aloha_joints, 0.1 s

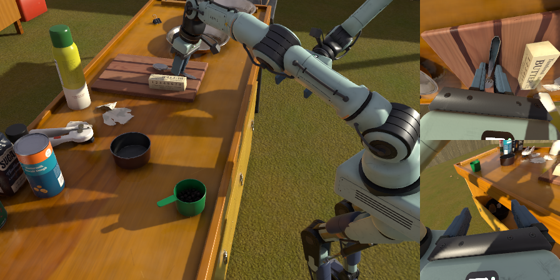R joints -16 26 9 124 80 43 34, 253 157 975, -10 94 -32, 99 11 0, 90. L joints 14 48 27 43 -52 70 28, 588 329 935, 30 18 -94, -39 92 5, 22. Torso joints 291. Camera -310 893 1531, 60 -47 -65, -61 -79 0
[0.238, 0.837, 0.473, 0.743, -0.913, 1.213, 0.497, 0.23, -0.276, 0.451, 0.162, 2.169, 1.400, 0.757, 0.600, 0.96, 0.291]

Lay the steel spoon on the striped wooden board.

[0.237, 0.832, 0.474, 0.748, -0.912, 1.215, 0.499, 0.23, -0.276, 0.451, 0.162, 2.169, 1.400, 0.757, 0.600, 0.96, 0.291]
